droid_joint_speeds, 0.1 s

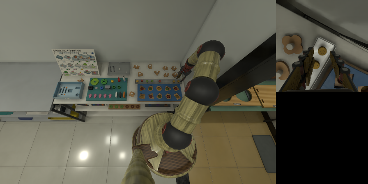R joints 35 47 34 68 0 31 35, 563 -372 864, 1 -1 -100, -94 -35 0, 40. Torso joints 398. Base. Camera 38 176 1867, 41 -7 -91, -17 -99 0

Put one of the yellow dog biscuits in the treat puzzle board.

[0.01, 0.17, 0.00, -0.11, 0.00, -0.06, -0.01, 0.70, 0.000, 0.000, 0.000, 0.00]
